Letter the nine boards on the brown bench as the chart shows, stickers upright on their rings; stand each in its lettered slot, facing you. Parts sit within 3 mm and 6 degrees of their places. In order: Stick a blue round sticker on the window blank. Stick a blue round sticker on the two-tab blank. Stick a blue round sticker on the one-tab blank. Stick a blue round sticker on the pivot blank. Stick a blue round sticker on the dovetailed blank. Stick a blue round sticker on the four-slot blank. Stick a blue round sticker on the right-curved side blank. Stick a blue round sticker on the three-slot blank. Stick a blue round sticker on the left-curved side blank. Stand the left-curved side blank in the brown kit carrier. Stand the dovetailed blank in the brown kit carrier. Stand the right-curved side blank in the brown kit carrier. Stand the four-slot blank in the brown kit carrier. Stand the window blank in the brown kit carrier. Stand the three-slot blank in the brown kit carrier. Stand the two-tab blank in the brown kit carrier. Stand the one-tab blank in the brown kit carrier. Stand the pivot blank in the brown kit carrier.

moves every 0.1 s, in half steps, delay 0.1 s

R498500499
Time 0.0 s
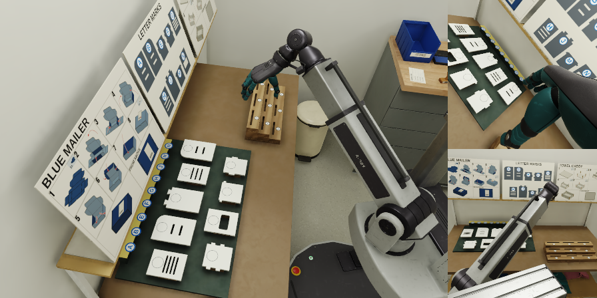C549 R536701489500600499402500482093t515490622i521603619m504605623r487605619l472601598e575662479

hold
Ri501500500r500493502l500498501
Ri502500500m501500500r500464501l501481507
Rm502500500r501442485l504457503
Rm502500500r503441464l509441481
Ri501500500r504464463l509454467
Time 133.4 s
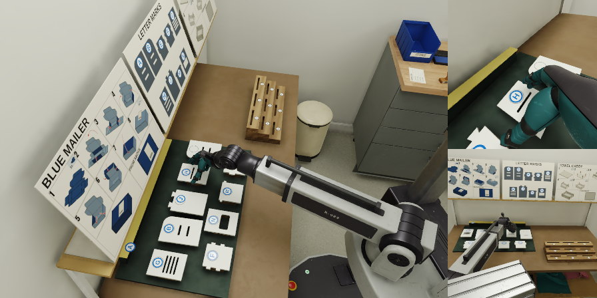C549 R474769452440577479488517598093t515490622i524604619m506605623r492532578l482532570e533727427

R451506384496498514500
R450504386498498515500
R449502383498498515500
R449500383498498515500
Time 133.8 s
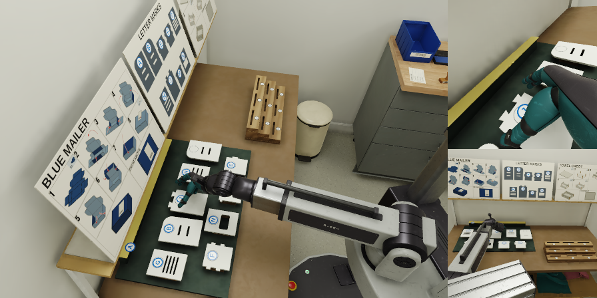C549 R464770427432570477485517597093t515490622i524604619m506605623r492532578l482532570e529731406

R448498385498498515500
R449498383496498514500
R452498382496498514500
R455498382499498513500
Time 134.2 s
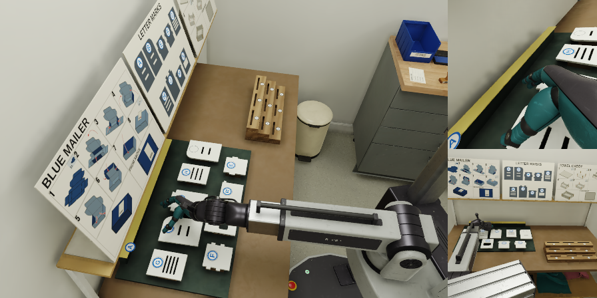C549 R453769402425562476483517597093t515490622i524604619m506605623r492532578l482532570e523734386

R457500385499498513500
R462500397497498512500
R466502409497498512500
R472504427498500511500
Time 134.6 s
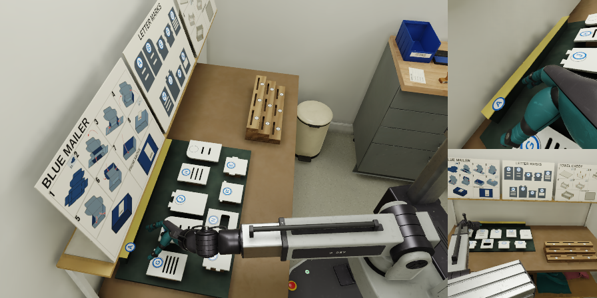C549 R444769378420554475481516597093t515490622i524604619m506605623r492532578l482532570e517737367

R474506442498500511500
R475508457498498511500
R476510469498498508500
R485506486
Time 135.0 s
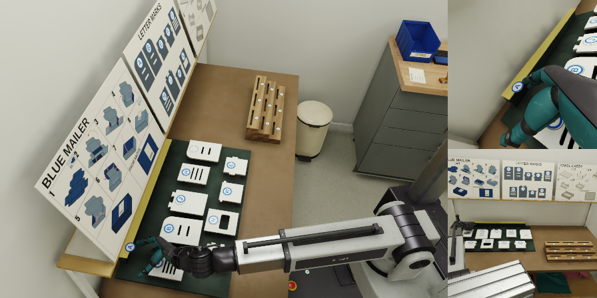C549 R438770366416547474479515597093t515490622i524604619m506605623r492532578l482532570e512742355

hold
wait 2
R500502500
hold
R497502501501500503500
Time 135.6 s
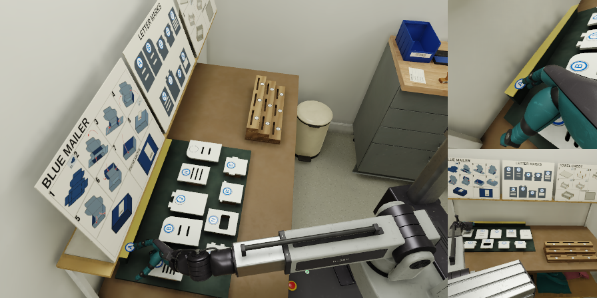C549 R437771365416547474479516596093t515490622i524604619m506605623r492532578l482532570e512742354

R495502501500500507500
R495502501500500512500
R499500502499500513500
R502494501498500511500
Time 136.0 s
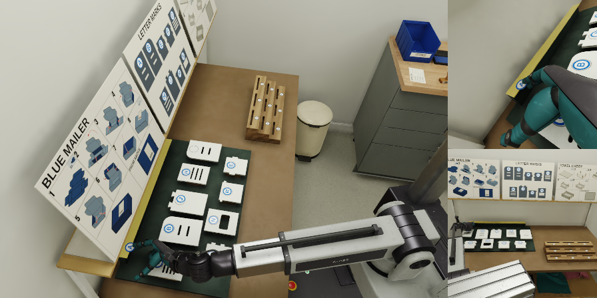C549 R437771365413542474478514596093t515490622i524604619m506605623r492532578l482532570e512744354

R500490500
R500484500m501500500
R500478500
R504474512
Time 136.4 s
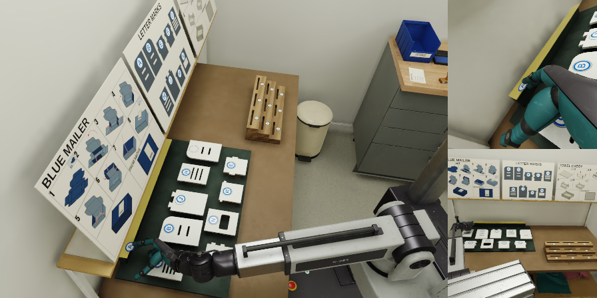C549 R437767365412539474477514596093t515490622i524604619m506605623r492532578l482532570e513743354

R515474537
R527478568499500497500
R535484593500500496500
R539490610501500494500
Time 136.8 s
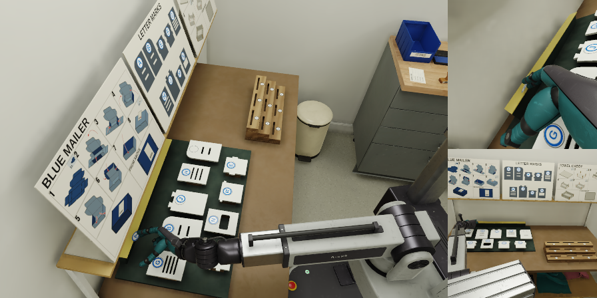C549 R441763375412540473477515596093t515490622i524604619m506605623r492532578l482532570e517739361

R541496618501500494500
R541502621501502494500
R540504623501502494500
R539506622501502491500
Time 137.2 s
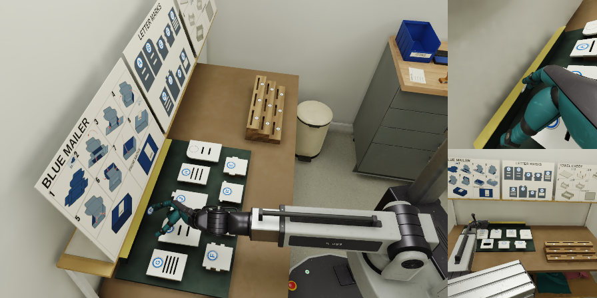C549 R451762404414544474478515596093t515490622i524604619m506605623r492532578l482532570e526736386

R540506620501502491500
R540506620502502489500
R540504620502500489500
R540502620503500488500
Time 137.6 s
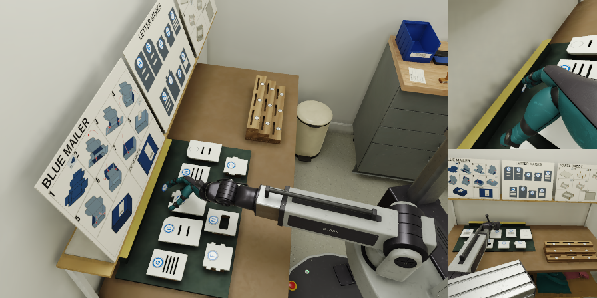C549 R459764427417549474480516597093t515490622i524604619m506605623r492532578l482532570e531735402

R540500620503502488500
R538500619503502488500
R538502619503502488500
R535502612503502488500
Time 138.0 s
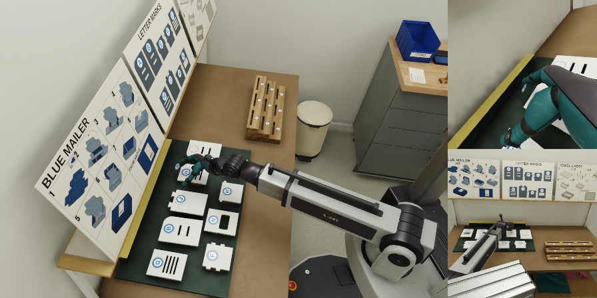C549 R468764453421556475481517597093t515490622i524604619m506605623r492532578l482532570e536732423

R530502598502502489500
R524504580502502489500
R518506567502502489500
R513510552502500489500
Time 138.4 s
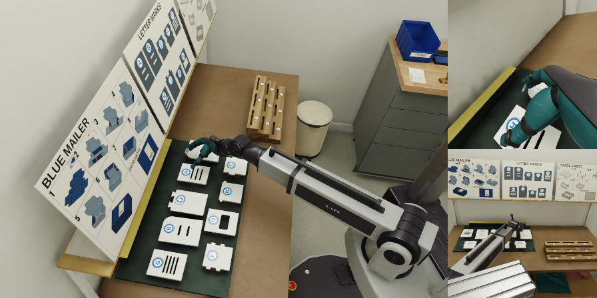C549 R475765474426563476483517597093t515490622i524604619m506605623r492532578l482532570e538730444

R509516538502500489500
R503518523502502485500
R495516509503502476500
R491512499507502462500
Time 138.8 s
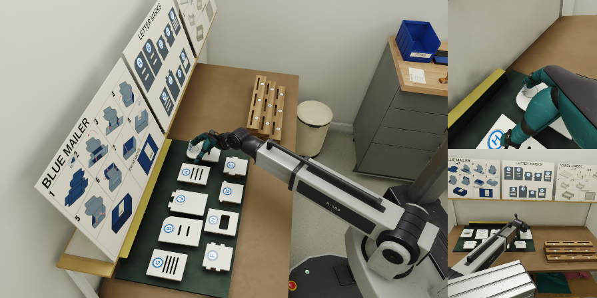C549 R476769480432570477485518597093t515490622i524604619m507605623r492532578l482532570e537730449

R494508499509504447500
R497508498508504440500
R497510498508502440500
R497508498507502453500
